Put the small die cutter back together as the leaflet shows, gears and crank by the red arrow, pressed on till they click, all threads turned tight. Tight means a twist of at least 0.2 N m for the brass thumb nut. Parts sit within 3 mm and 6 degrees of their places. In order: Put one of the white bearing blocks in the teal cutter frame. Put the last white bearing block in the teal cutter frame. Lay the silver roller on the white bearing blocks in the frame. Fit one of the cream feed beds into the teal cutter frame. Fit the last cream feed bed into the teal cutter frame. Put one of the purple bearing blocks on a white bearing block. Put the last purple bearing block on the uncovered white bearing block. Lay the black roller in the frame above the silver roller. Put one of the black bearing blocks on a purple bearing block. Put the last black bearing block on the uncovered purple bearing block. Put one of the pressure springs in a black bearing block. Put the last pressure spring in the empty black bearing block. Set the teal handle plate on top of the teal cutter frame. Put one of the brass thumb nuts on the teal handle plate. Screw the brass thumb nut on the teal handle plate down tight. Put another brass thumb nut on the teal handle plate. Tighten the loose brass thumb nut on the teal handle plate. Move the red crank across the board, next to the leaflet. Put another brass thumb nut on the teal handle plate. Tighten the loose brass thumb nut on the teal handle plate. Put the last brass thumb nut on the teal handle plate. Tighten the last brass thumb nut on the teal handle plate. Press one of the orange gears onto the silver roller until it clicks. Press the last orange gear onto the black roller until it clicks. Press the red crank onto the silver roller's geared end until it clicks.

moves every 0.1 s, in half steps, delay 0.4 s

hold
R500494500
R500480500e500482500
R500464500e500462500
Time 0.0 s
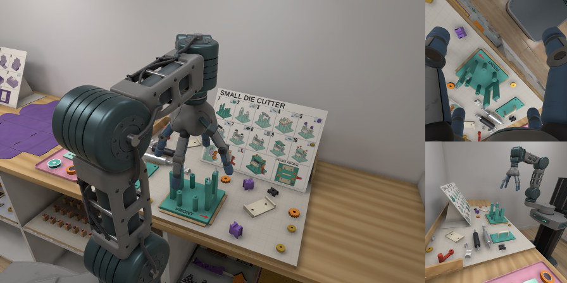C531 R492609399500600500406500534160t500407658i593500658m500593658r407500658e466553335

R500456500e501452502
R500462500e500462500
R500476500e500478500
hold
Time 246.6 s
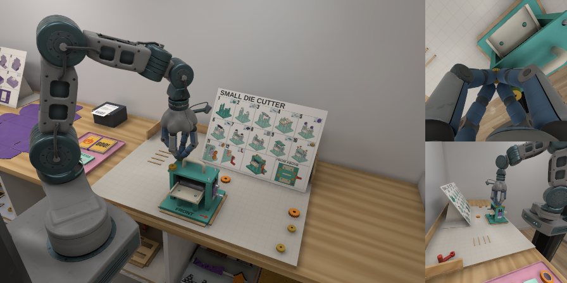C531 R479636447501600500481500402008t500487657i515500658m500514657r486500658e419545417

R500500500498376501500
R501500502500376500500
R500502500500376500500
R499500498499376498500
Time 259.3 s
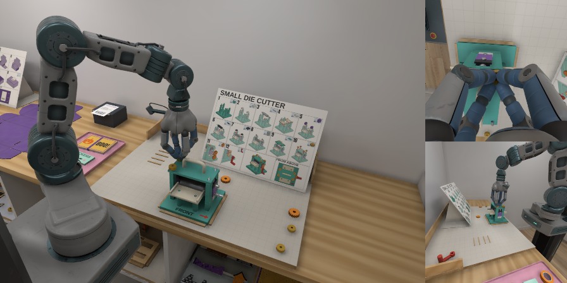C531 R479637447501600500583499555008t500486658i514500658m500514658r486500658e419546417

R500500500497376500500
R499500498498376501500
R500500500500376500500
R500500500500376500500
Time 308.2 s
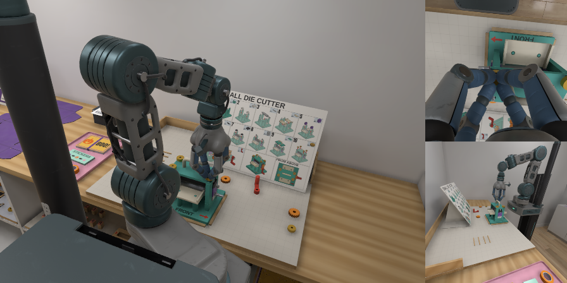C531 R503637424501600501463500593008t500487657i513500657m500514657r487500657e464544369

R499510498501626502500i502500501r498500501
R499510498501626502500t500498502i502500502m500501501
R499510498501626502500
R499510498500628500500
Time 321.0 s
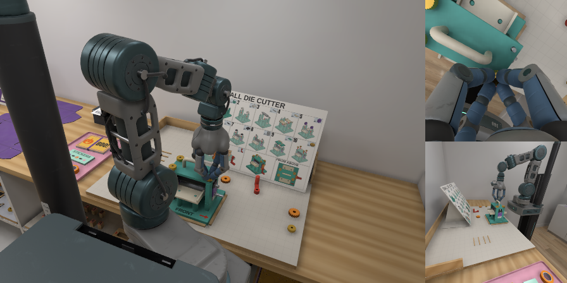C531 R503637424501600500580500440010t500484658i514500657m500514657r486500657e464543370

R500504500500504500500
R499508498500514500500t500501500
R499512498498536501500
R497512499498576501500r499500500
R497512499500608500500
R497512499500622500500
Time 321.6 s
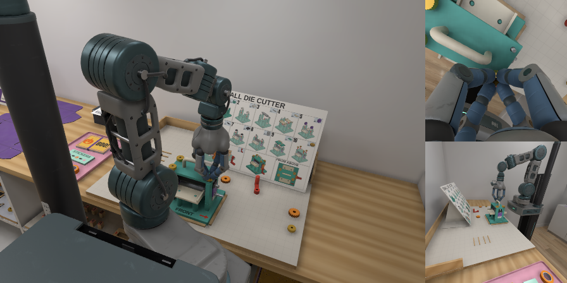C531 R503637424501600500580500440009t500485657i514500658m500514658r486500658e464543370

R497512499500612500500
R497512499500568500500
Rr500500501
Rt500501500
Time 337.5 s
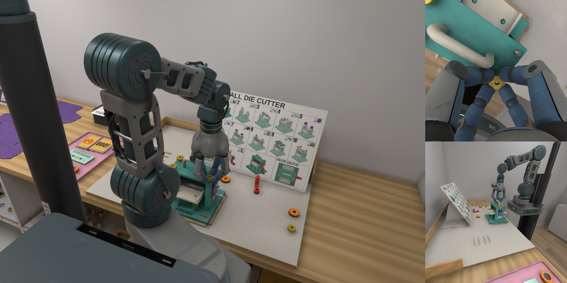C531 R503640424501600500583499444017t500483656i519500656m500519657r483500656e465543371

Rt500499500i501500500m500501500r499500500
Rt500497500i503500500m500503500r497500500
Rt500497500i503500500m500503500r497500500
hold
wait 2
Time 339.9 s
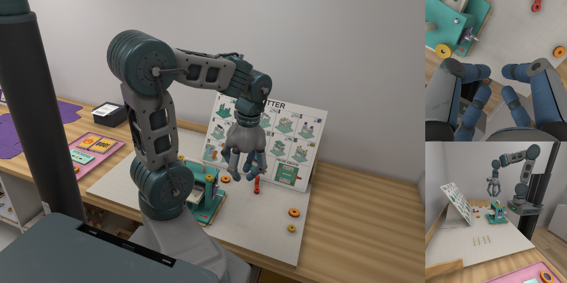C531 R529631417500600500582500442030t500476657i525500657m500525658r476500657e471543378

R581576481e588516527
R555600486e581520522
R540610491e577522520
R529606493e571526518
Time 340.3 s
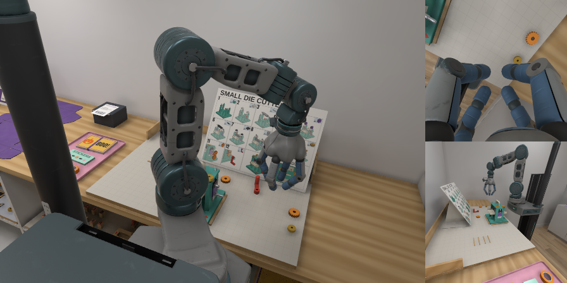C531 R553634411499600500582501442030t500476657i525500658m500525658r475500657e488543386

R521582496e555524515
R514556496e537518510
R506528498e518510505
Re503502501
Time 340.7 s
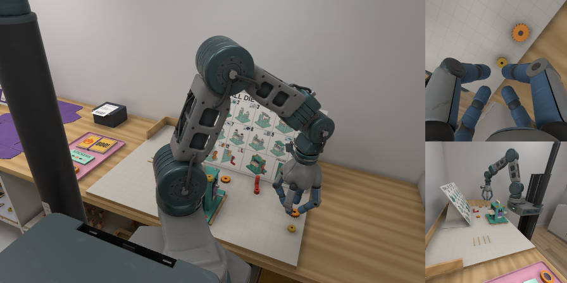C531 R565654408499600500582501442030t500476657i525500658m500525658r475500657e507547392

hold
hold
hold
R500516500
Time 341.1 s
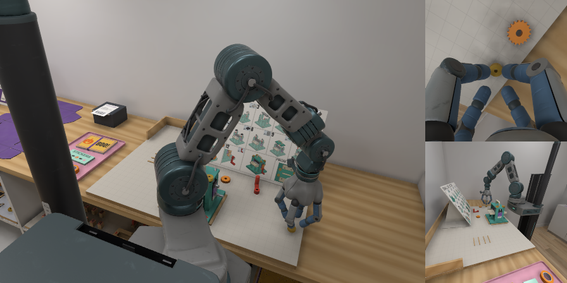C531 R568665407500600500582500442030t500476657i525500658m500525658r475500657e516551394

R500532500500498500500
R501536502
R500530500
R499524498
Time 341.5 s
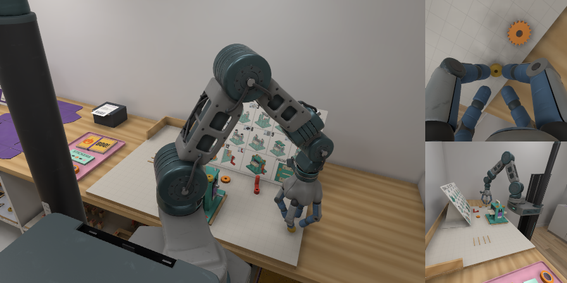C531 R568665408500600500582500442030t500476657i525500658m500525658r475500657e516551394

R500520500
R500512500
hold
Rt500504500i495500500m500495500r505500500
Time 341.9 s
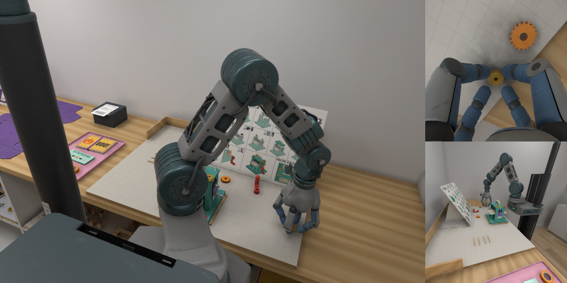C531 R568672408500600500582500443030t500476657i525500658m500525658r475500657e520553395

hold
Rt500504500i495500500m500495500r505500500
Rt500504500i496500500m500494499r504500500
Rt500503498i493500497m500492496r506500497
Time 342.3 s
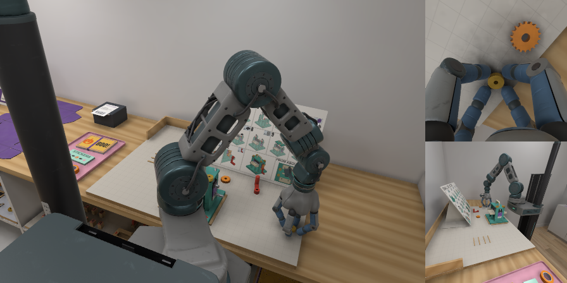C531 R568674408500600500582500443030t500476657i525500658m500525657r475500657e522554395

Rt500507496i487500493m500486493r513500493
R498500501t500510494i482500490m500484491r518500490
R500492500r516500491
R500482500m500486493
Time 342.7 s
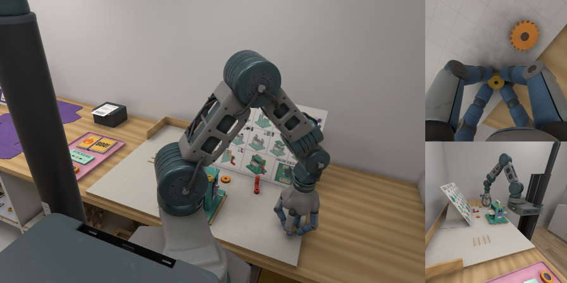C531 R568673407501600500582500443021t500480657i520500658m500521658r480500658e521554395

R500470500t500509496
R500460500
R500460500
R500468500
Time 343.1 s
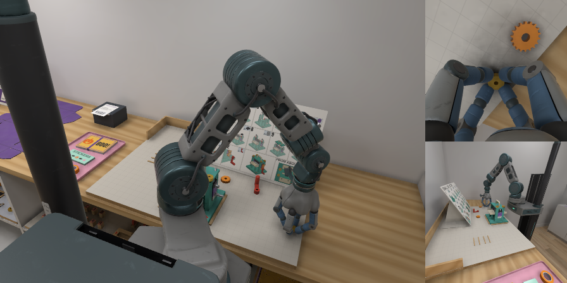C531 R568673408500600500582500443018t500481656i519500657m500519656r482500656e521554395

R500482500
hold
hold
hold
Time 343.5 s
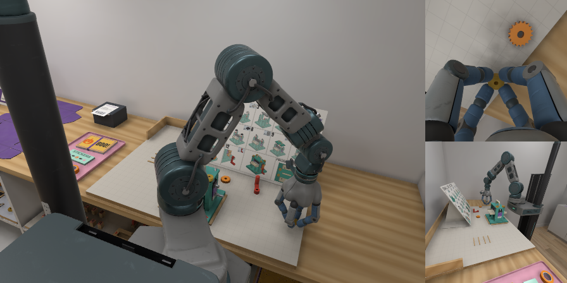C531 R568665408500600500582500443018t500481656i519500657m500519656r481500656e517551394

R484490508498496501500
R462480519498492501500
R435466532500486500500i483499491r516499492
R418454539500482500500i483499491r516499492
R407448543500480500500i483499491r516499492
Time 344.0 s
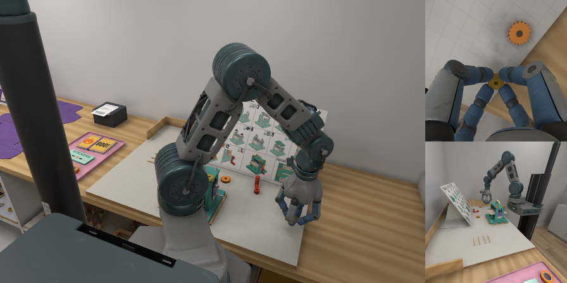C531 R568664408500600500582500443018t500481656i519500657m500519656r481500656e515551393

R402446547500480500500i483498491r516498492
R400446548498480501500i483498491r516498492
R400446545498478501500i483498491r516498492
R402448547498478501500i483498491r516498492
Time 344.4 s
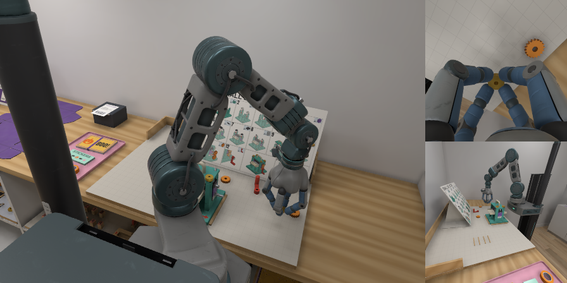C531 R556657413500600500587500451018t500481656i519500657m500519656r482500656e503547393

R402446547499478503500i483498491r516498492
R402446547499478503500i483498491r516498492
R407452543501480502500i483498491r516498492
R426472536500484500500i483498491r516498492
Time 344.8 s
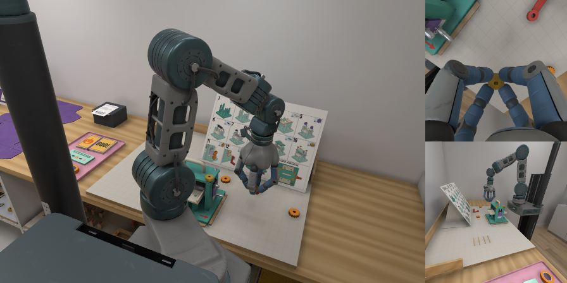C531 R535646423501600499593499464018t500481656i519500657m500519656r481500656e484544387

R450496525498490501500i483498491m500487494r516498492
R475514513i483498491r516498492
R492520505501498502500i483498491r516498492
R500514500i483498490r516498491
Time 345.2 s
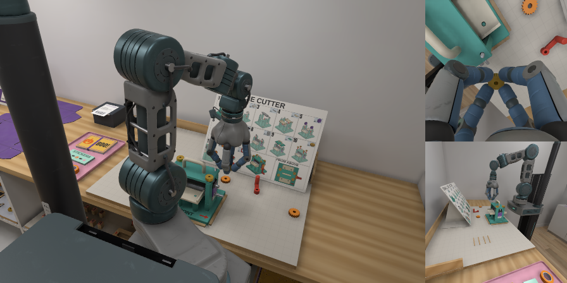C531 R517636431501600499597499478018t500481656i519500657m500519656r481500656e473543380

R502506499i483497490r516497491
Ri483497490r516497491
Ri483497491r516497492
Ri483497491r516497492
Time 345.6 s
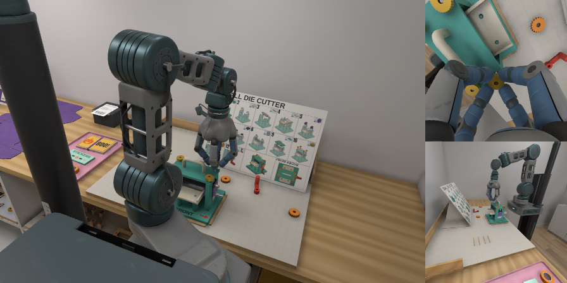C531 R508636436501600499599499484018t500481656i519500657m500519657r481500656e472543380

R501502502i483497491r516497492
R501504502497500499500i483497491r516497491
R501506502i483497491r516497491
R500508500499500498500i483497491r516497492
Ri483497491r516497492
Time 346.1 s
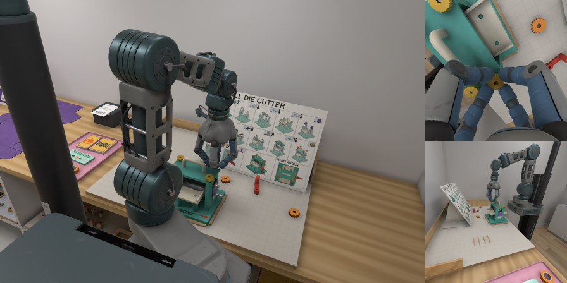C531 R508637436501600499599499484018t500481656i518500656m500519657r481500656e472543381

R499504498i483497491r516497492
Ri483497491r516497492
R500500500i483497491r516497492
Ri483497491r516497492
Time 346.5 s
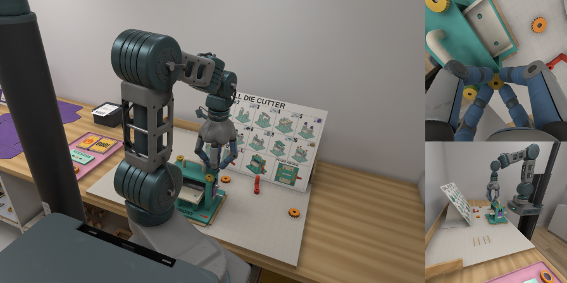C531 R508638436501600498599499484018t500481656i518500656m500519657r481500656e472543382

Ri483497491r517497492
R500502500i483497491r517497492
R500506500500504500500i483497491r517497491
R500504500500530500500i483497491r517497491
R500502500502560499500i483497491r517497491
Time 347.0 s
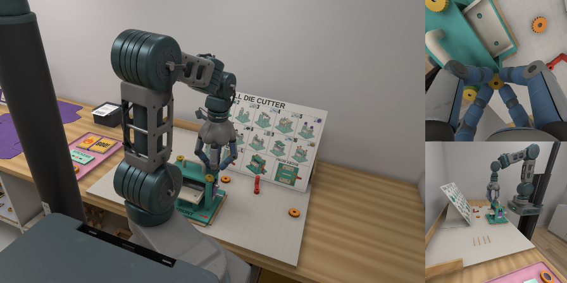C531 R508639436501600498599498484018t500482656i518500656m500519657r481500656e472543382

R500502500501574497500i483497491r517497491
R498502501501572497500t500507497i487497494m500490496r513497494
R498502501500546500500t500502499i495499498m500497499r504499498
R500502500500518500500t500499500i501500500m500501500r499500500
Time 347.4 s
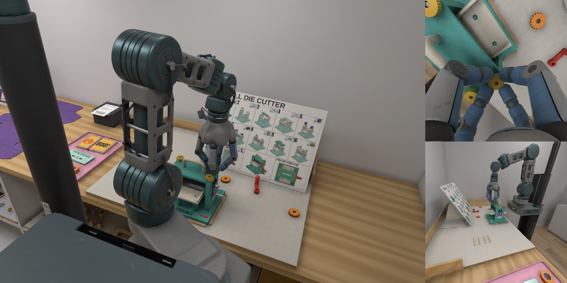C531 R508639436501600498595498470018t500482656i518500656m500519657r481500657e473543382

R500502500t500497500i503500500m500503500r497500500
hold
hold
hold
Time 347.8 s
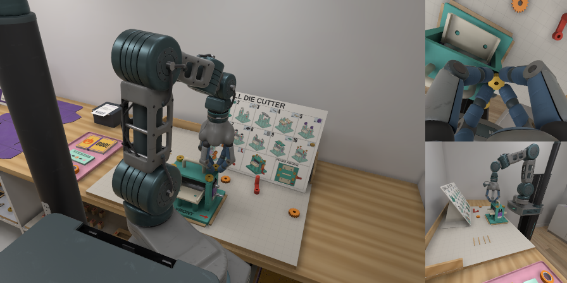C531 R508639436501600498576497435020t500481656i519500657m500520657r481500657e472543382

Rt500499501i501500500m500501500r498500500
Rt500498501i502500500m500502500
Rt500498501r498500500
Rt500498501i502500501r498500501
hold
R500490500503500501500
R502472499504500502500
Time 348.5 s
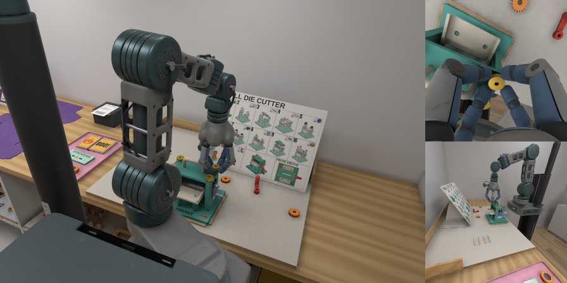C531 R508640436502600497576497434027t500477657i523500657m500523657r477500657e472544382

R501470497504474502500t500510500i489500500m500490500r511500500
R502484499501428502500t500507497i489500495m500490496r511500495
R500496500498392501500t500504500i496500500m500497500r504500500e497502502
R500500500498380501500t500504501i496500501m500497501r504500501
R499500498500378500500t500502501i499500502m500499502r501500502
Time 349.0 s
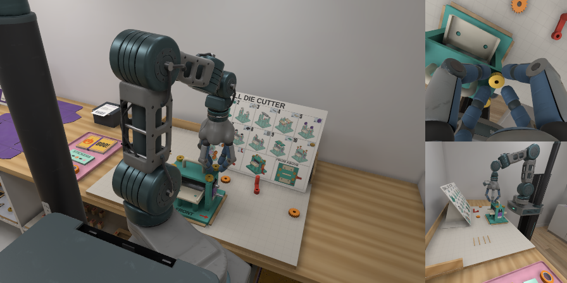C531 R508637436501600499576499434029t500476657i525500658m500524657r475500658e472543381

R501500502500378500500t500503500i497500501m500497501r503500501
R501500502498378501500t500508496i489500494m500490495r511500494
R500500500498378501500t500515492i478500487m500478487r522500487
R500500500500378500500t500499501i501500501m500500501r499500501
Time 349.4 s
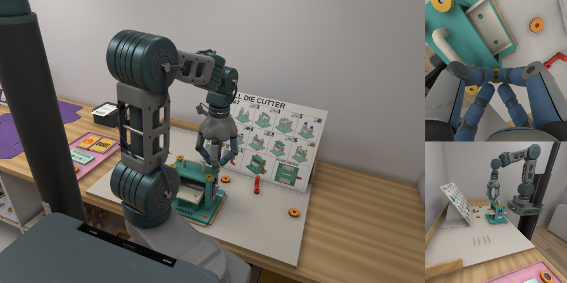C531 R508635436500600499600500495016t500483657i517500657m500517657r483500657e471543380

R500500500500378500500
R500500500500380500500
R500500500498380501500e499500503
R502502499498378501500i501500500
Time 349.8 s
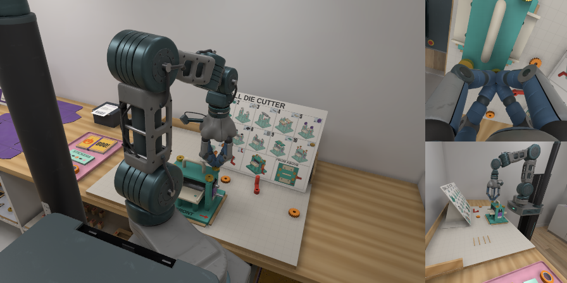C531 R508635436500600500568500574003t500489655i510500655m500511655r490500655e471543380

R499500498500378500500
R501500502500378500500
R500500500500378500500
R500500500500378500500
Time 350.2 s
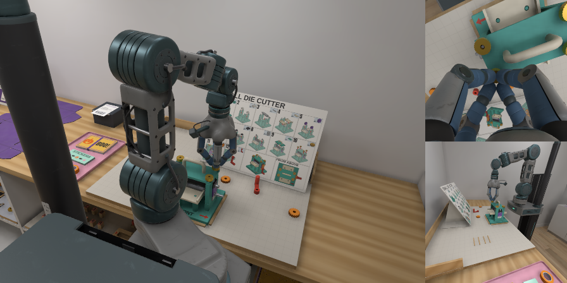C531 R508635436500600500487500599008t500486657i513500658m500514658r487500658e472543379

R500500500500378500500e500498500
R502500499500378500500
R499500498500378500500
R500506500500406500500
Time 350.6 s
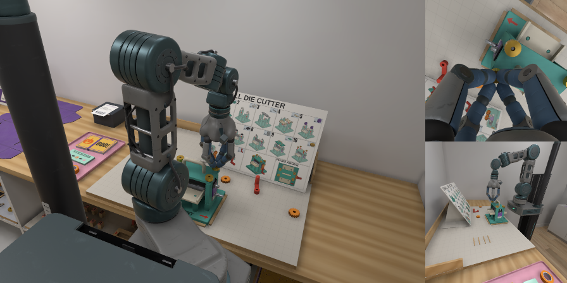C531 R508635436500600500415500553008t500486657i514500658m500514658r487500658e473543379

R500514500500452500500
R500516500500512500500
R500510500500572500500
R500508500500610500500
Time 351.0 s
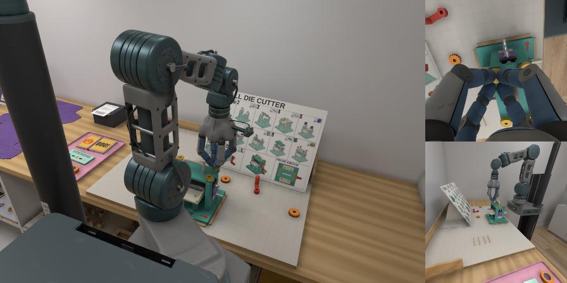C531 R508635436500600500405500468008t500486657i514500658m500514658r487500658e473543379

R500508500500622500500r499500500
R500508500500624500500
R500508500500624500500
R500508500498626501500
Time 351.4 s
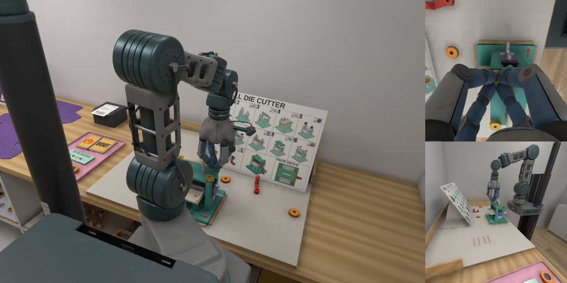C531 R508637436500600500405500469008t500487657i514500657m500514658r487500658e474543379

R500508500498626501500m500500499
R499508498500624500500
R499508498500624500500
R499508498500624500500
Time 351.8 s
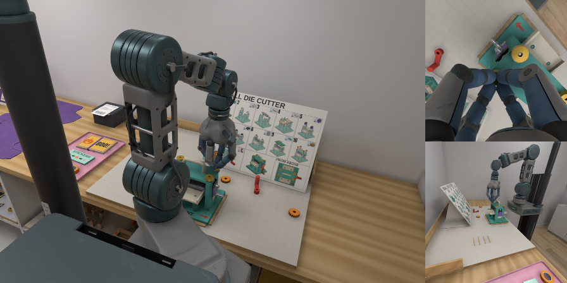C531 R508637436501600500415500552008t500487657i514500657m500514658r487500657e473543379

R500508500501624502500t500499501
R500508500500624500500m500500501
R500508500500624500500
R498508501500624500500t500498501i500500501r499500501
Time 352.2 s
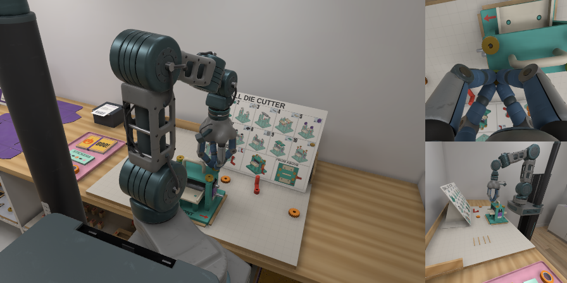C531 R508637436501600500486500599008t500487657i514500657m500514657r486500657e473543380

R498508501502624499500
R500508500502624499500
R500510500500624500500i501500501
R500510500500624500500r499500500
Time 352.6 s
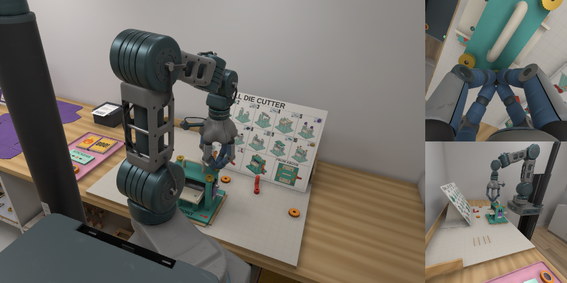C531 R508637436500600499567500574008t500487657i514500657m500514657r486500657e472543381

R500510500500624500500t500497501
R500510500500624500500m500501500
R500510500500624500500
R500510500500624500500
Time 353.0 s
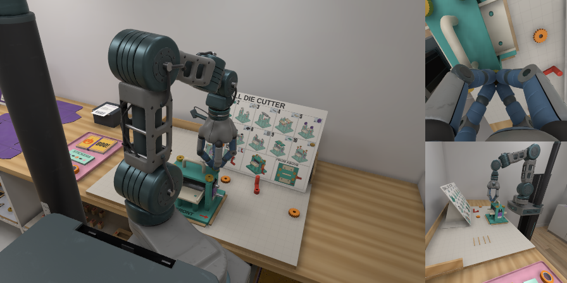C531 R508637436501600500600499496008t500487657i513500658m500513658r486500658e472543381

R499508498500624500500i502500501
R499508498500598500500
R500508500500552500500
Rt500500501i503500501
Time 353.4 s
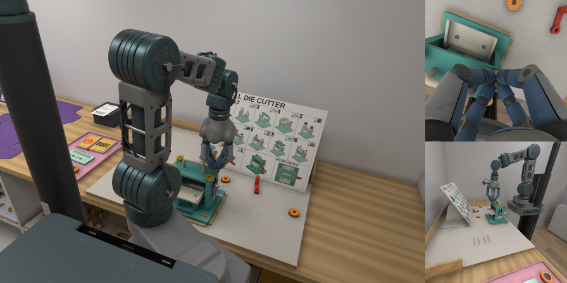C531 R508637436500600500561500420009t500485658i513500657m500514657r486500657e472543381

Rt500501500
hold
Rm500501501r500500501
R500498500
